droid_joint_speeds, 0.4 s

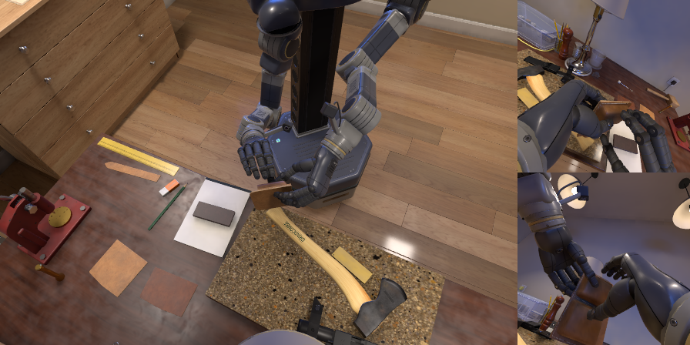R joints 63 16 -29 114 82 -21 -55, 521 -390 955, 99 -6 -14, 13 -9 99, 76, tips 15 -4 124, 21 86 125, 4 87 125, -13 87 122, -28 88 109. L joints -53 86 40 33 -7 -55 39, 555 -379 958, -23 -86 -47, -97 22 8, 16, tips 15 -30 124, 22 -61 126, 5 -61 125, -12 -60 121, -28 -58 109. Torso joints 346. Camera 907 -488 1633, -52 10 -85, 30 95 -8

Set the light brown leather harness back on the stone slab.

[-0.02, 0.04, 0.00, -0.01, -0.07, 0.02, 0.08, 0.32, 0.000, 0.014, 0.002, 0.000, -0.004, 0.001, 0.000, -0.003, 0.000, 0.000, -0.004, 0.000, 0.000, 0.000, 0.000, 0.00, 0.00, 0.00, 0.00, 0.00, 0.00, 0.00, 0.98, 0.000, 0.000, 0.000, 0.000, 0.000, 0.000, 0.000, 0.000, 0.000, 0.000, 0.000, 0.000, 0.000, 0.000, 0.000, 0.000]
